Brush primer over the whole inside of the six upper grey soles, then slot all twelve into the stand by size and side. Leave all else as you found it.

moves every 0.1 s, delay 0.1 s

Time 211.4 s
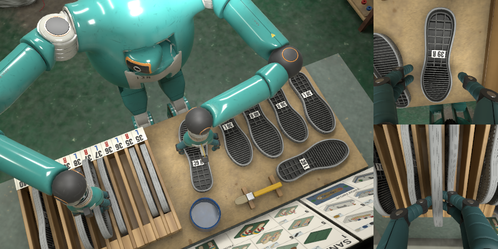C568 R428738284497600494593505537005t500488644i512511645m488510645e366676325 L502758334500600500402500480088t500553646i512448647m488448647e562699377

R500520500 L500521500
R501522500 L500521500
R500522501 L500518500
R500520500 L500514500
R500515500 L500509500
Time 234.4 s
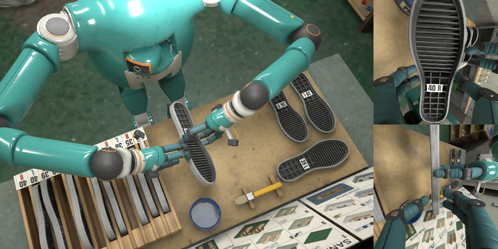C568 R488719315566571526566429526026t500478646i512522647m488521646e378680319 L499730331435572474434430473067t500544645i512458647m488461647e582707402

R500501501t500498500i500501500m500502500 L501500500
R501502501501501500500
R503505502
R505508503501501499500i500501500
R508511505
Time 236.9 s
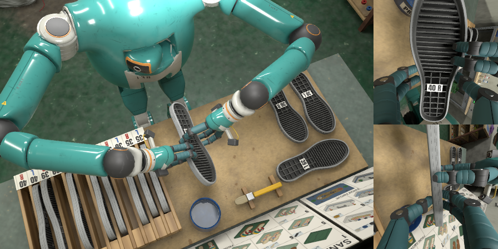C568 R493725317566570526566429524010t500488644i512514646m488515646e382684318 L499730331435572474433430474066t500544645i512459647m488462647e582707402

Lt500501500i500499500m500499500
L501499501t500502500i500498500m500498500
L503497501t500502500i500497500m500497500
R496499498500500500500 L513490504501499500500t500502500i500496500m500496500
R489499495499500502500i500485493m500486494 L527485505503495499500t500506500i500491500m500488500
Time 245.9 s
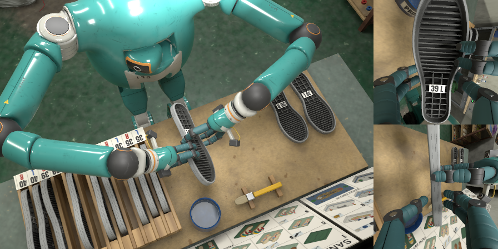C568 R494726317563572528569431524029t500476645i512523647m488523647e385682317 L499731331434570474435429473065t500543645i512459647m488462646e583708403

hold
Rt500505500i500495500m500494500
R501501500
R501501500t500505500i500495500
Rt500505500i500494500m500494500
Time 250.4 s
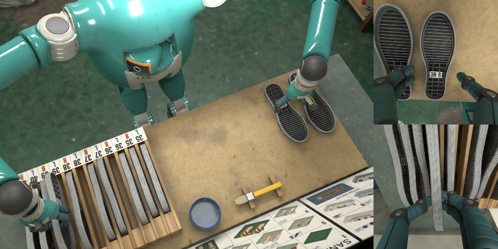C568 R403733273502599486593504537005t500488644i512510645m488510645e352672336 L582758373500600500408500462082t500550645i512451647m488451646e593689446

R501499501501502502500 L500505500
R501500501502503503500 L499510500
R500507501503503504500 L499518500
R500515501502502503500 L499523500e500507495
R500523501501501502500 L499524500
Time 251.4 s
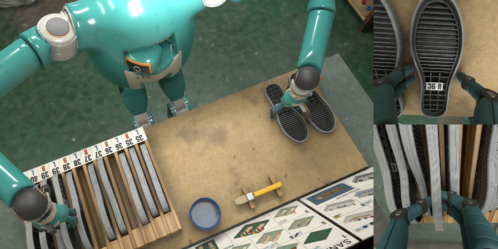C568 R403748274496599490594507533005t500488644i512510645m488510645e355676332 L581772373500600501407500462082t500550645i512451647m488451646e594694443

hold
hold
Rt500516493i500490496m500489496 Lt500496500i500504500m500505500
Rt500505498i500497499m500496499 L500501500t500488500i500512500m500513500
Rt500499500i500501500m500501500 Li500512500
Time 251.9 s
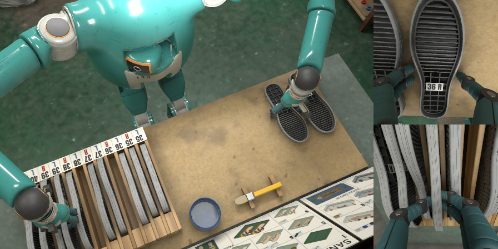C568 R403749274496599490594507533005t500487644i512510645m488510645e354676333 L581772373500600501407500462078t500549645i512453647m488453646e594694444

R500498500t500498500i500502500m500502500 Lt500491500i500512500m500512500
R500497500t500497500i500503500m500503500 Lt500503500i500501500m500500501
R500493500t500497500i500503500m500504500 Lt500493500i500507500m500506500
R501482500t500494500i500507500m500508501 Lt500482498i500514498m500513498
R503471501500500499500i500508500 L500499500t500474495i500519497m500518496
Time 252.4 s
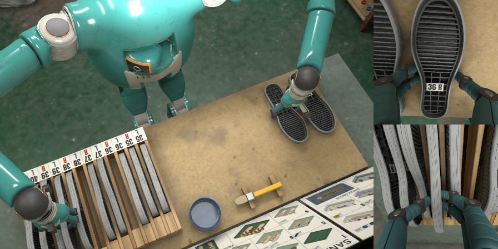C568 R403746274496599490594507533015t500483645i512515646m488513645e354675333 L581772373500600500407500462068t500545646i512458647m488461647e594694443

R513467507502500496500t500495501i500507500m500506501 L501492500i500519497
R527471514504499493500t500498501i500503501e504489500 L499483499t500473494i500522496m500521496
R543477520506499488500 L492474496499500502500i500523496m500521496
R553481526508499485500i500499500 L482469491498500505500
R558483528508498483500 L467470483496500508500
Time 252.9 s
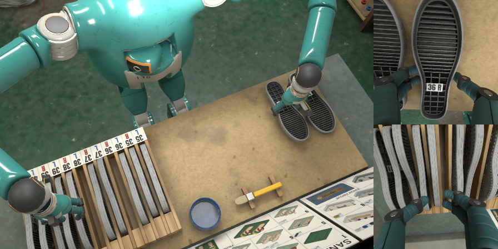C568 R417732281510599496594492534027t500477646i512522647m488520647e357671332 L579764372498600499407498462061t500541645i512461646m488464646e594691444

R559484528508498483500 L454474476495500512500
R558484529509499483500e511501492 L446477472495500514500
R558484529509499483500e514499491 L444478471495500515500
R559484528509498483500e515502490 L443478471494501515500
R559483529509498482500e516505489 L443477471493501515500
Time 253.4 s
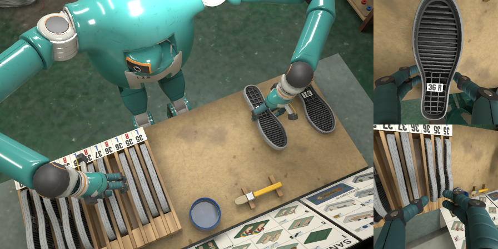C568 R450723297540591512585459533026t500478646i512521646m488520647e364672327 L552750358475596491411473464060t500541645i512462646m488465646e593696431

R558484529508499482500e517507489 L442478472494500515500
R557486528508499483500e520509488 L443479471494500516500
R553493525507499486500e522510488 L443478470494500515500
R546503521505499489500e522512488 L443480471494500515500
R533510515503499494500e517510491 L445480472494500515500
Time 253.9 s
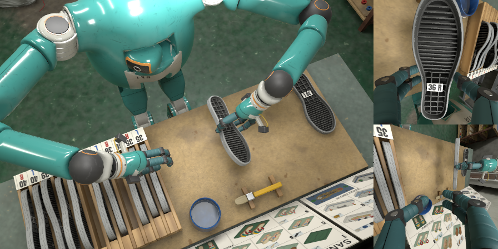C568 R481716312563574525569432527026t500478646i512521646m488520647e375677321 L520738342449584481422446469060t500541645i512462646m488465646e588704413

R519514509501500498500 L449481474494500514500
R509507503 L462484481495500510500
R502503501 L476491488497500506500
L489496495499500503500
L497499499
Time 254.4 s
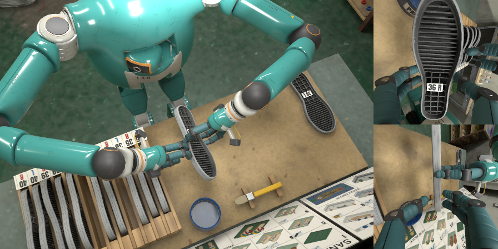C568 R489720315565571526566430526026t500478646i512521646m488520647e379679319 L499731331435572475433430474060t500541645i512462646m488465646e582709402

L500500500500500501500
hold
R500501500t500498500i500502500m500503500
R501501500
R502502501501501500500m500502500
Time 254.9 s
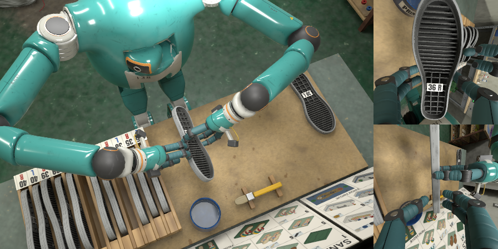C568 R488720315565571526566429526027t500477646i512521646m488521647e378679319 L499730331434571475434429474060t500541645i512462646m488465646e582709402

R504504501
R506507502500501500500
R509511503500501500500
R511512505
R509510504
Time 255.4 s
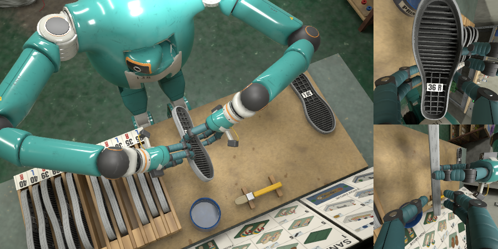C568 R491723316566571526566429524030t500476646i512523646m488523647e380680318 L499730331434571475434429474060t500541645i512462646m488465646e582709402

R506506502
R503503501
hold
hold
R500501500t500505500i500496500m500496500
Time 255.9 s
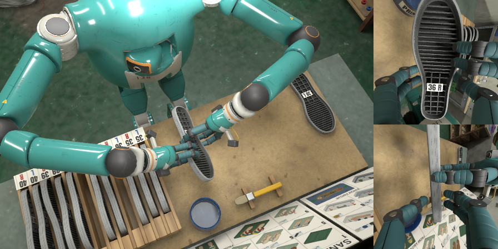C568 R494726317566571526566429524030t500476646i512523646m488523647e383681317 L499730331434571475434429474060t500541645i512462646m488465646e582709402

Rm500495500
Rt500506500i500495500m500495500
Rt500506500i500495500m500495500
R501500501t500506500i500495500m500495500
Rt500506500i500495500m500495500
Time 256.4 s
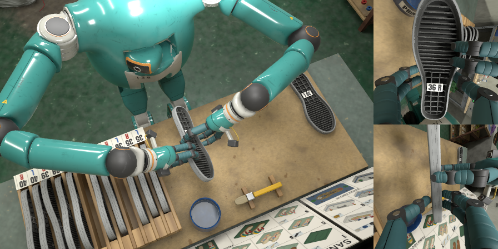C568 R494726317566571526566429524019t500482646i512518646m488518647e383681317 L499730331434571475434429474060t500541645i512462646m488465646e582709402

R500500500t500501500i500495500m500495500
Ri500495500m500500499
Rt500506498i500497499m500496499
Rt500517493i500491496m500490496
Rt500524488i500485493m500483493
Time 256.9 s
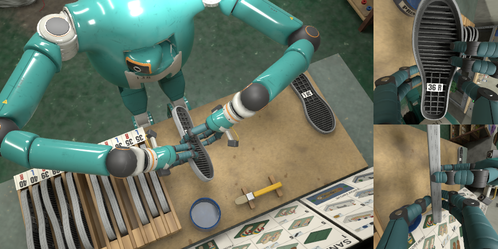C568 R494726317566571526566429524012t500485646i512514647m488515647e383682317 L499730331434571475434429474060t500541645i512462646m488465646e582709402

Rt500525487i500483492m500481492
Ri500483492m500480491 Lt500481497i500515498m500514497
Rm500481492 Lt500493500i500505500m500505500
Rt500521489 L501500500t500501500i500499500m500499500
Lt500502500i500497500m500497500
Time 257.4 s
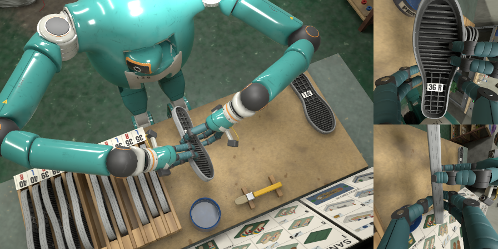C568 R494727317566571526567430524006t500489645i512512645m488513646e383681317 L499730331434571475434430474060t500542645i512462646m488465646e582709402

L502499501t500502500i500496500m500496500
R497499499500501500500 L511492504t500503500i500496500m500496500
R492498497499501503500 L522486509501500499500t500510500i500489500m500485500
R476496489494501510500e492482505 L537492516502500495500t500510500m500487500
R460494481489501517500e488473509 L548504523503500492500t500505500i500493500m500491500
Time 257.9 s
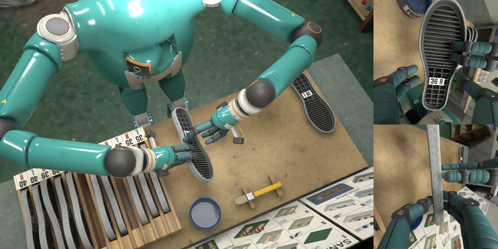C568 R493726317565572524568431524005t500489644i512511645m488511646e382680318 L504727333435572475433430474073t500548645i512456647m488458647e584707405

R449492475486501521500e486471511 L554512527504500490500
R444491472485501523500e486473512 L556516528504500488500t500498500
R441493471485501525500e491478510 L557519527505500488500
R443492471485501525500e492480510 L557517527505501488500
R447497473486502523500e494485508 L557519528505500488500
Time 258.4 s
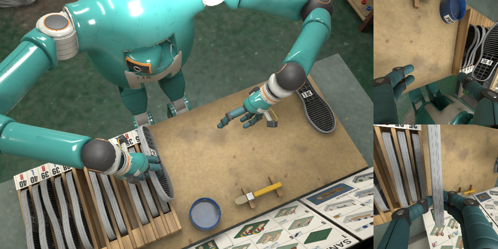C568 R462722302529596500589473536005t500489644i512511645m488511646e374665324 L536734348451585481421448469086t500552645i512450647m488449647e593698429

R454502477488502520500 L557519528505500488500
R469514485492501514500 L557519527505500488500
R483524491496500508500 L557518527505500487500
R493528496498500504500 L557518527505500487500e499481524
R498524499 L557519528505500488500
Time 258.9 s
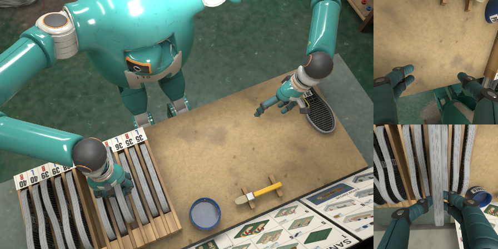C568 R444729292503599484593503536005t500489644i512511645m488511646e372665325 L567745363472595489411470465085t500552645i512449647m488449647e594689445

R501515501 L557519528504500488500
R501506501 L556519527504500488500
L554518526504500488500
L550517524505500489500
L537512519504500491500
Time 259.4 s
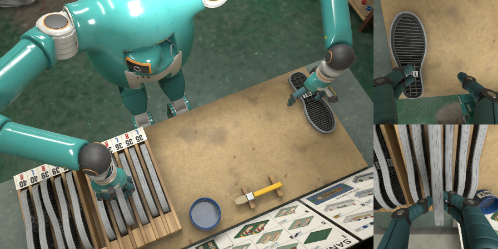C568 R444735292503599483593503536005t500489644i512511645m488511646e372667324 L598755379493600498407492463085t500552645i512449647m488449647e592684453

L523508512502500494500
L511504505
hold
L500500500
hold
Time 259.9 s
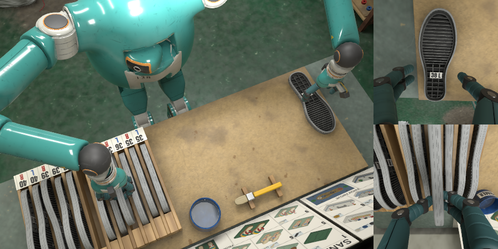C568 R444735292503599483593503536005t500489644i512511645m488511646e372667324 L607758383500600500407500463085t500552645i512449647m488449647e592684454

R500500500 L500500500
R499501500 L500504501
R498504500500501500500 L500509501
R497511500 L500516501
R498518500500501499500 L501521501
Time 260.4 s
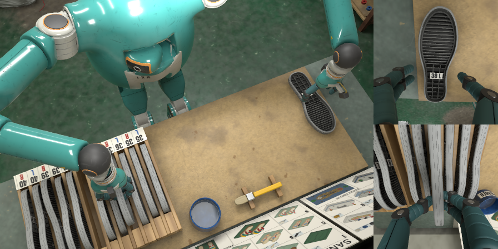C568 R444736292503599483593503535005t500489644i512511645m488511646e372668324 L607760383500600500407500463085t500552645i512449647m488449647e592685454

R499523501 L501523501
R500524501 L500521501
R500522501e503506497 L500516500
R499518501 L500510500
R499510502 L500504500
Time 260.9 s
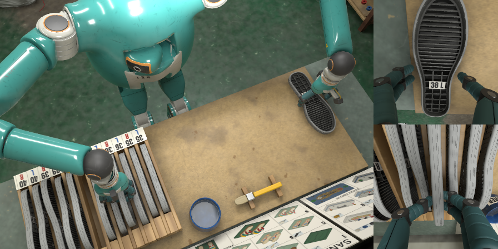C568 R443747292503599483594503535005t500489644i512511645m488511646e372672323 L607770384500600500407500463085t500552645i512449647m488449647e593689453

R499505503
hold
hold
hold
R500499500t500511495i500492497m500492497 Lt500492500i500509500m500508500
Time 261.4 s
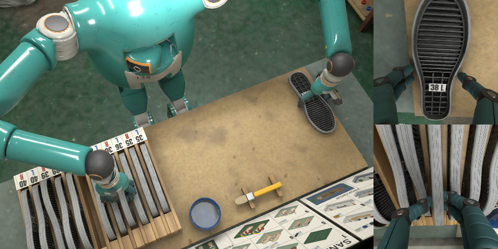C568 R443750293504599483594503535005t500489644i512511645m488511646e372673323 L607771384500600500407500463085t500552645i512449647m488449647e593690453

Rt500499500i500499500m500499500 L500501500t500488500i500512500m500512500
Rt500498500i500501500m500501500 Li500512500m500512500
R500499500t500498500i500503500m500503500 Lt500504500i500499500m500512500
R500498500t500497500i500504500m500504500 Lt500503500i500501500m500501500
R500495500t500493500i500508500m500507500 Lt500492500i500508500m500506500
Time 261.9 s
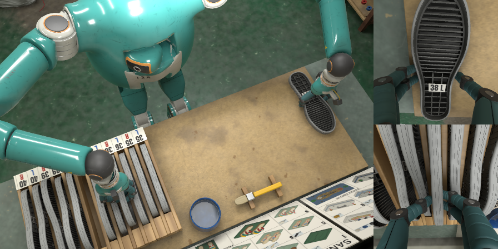C568 R443750293503599483594503535010t500486645i512514646m488514646e372672323 L608771384500600500407500463073t500548645i512455647m488460647e593690453

R500483500t500493500m500507500 Lt500479498i500516498m500511498
R502471501i500506500m500507500 L500499500t500472496i500520497m500517497
R507465504502499496500t500497500i500502500m500503500 L500493500t500475496
R515465508506499492500i500501501 L499486500t500472495i500523496m500521496
R529466514511498484500e499492503 L493476497499500501500
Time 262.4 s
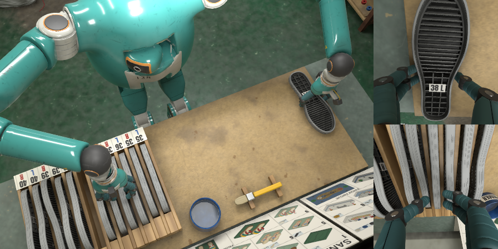C568 R444739294506599484594500535025t500479645i512521646m488522646e371669325 L607771384500600500407500463067t500544645i512458646m488461646e593690453

R543468520515497477500m500499500 L485471492499500503500
R549469523517497474500 L470472485498500506500i500522497
R551471525517497473500 L456477478497500509500
R551473524517497473500 L447481473496500511500
R549478523516497476500e510514492 L443483472495500512500
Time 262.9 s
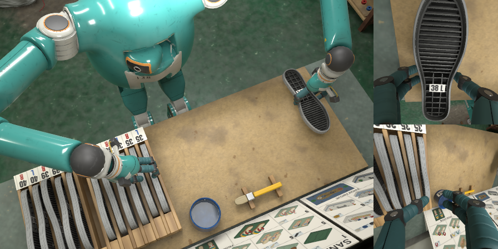C568 R467722305544589511583455534026t500478645i512521647m488521646e371670324 L595758378492600497407491463064t500543645i512460646m488463646e593686452

R541493519511498483500e513513492 L442484472495500512500
R532507514506499490500e514513492 L442483472496500512500
R520511509 L442484472496500512500e501513474
R510508504 L442484471495500512500
R503503502500500499500 L442483472495500512500
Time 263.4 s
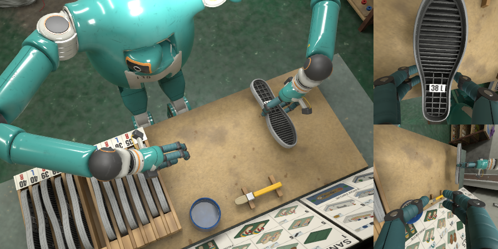C568 R488719315565571527566430526026t500478645i512521647m488521646e379676320 L560748360469594488412466465064t500543645i512460646m488463646e594694439

L442484472495500512500
L442484472495500512500
L442484471495500512500
L442484472495500512500
L443484472495500511500
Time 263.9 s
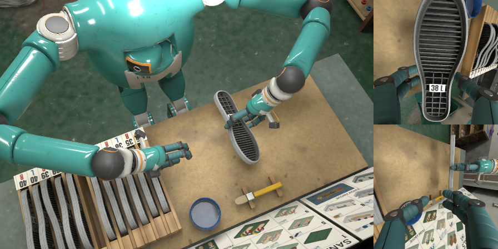C568 R488719315566571527566429526026t500478645i512521647m488521646e378677320 L531740346451585481421447469064t500543645i512460646m488463646e591702424

L445484473496500511500
L449485475496500511500
L461489481497500508500
L476494488498500505500
L489497495
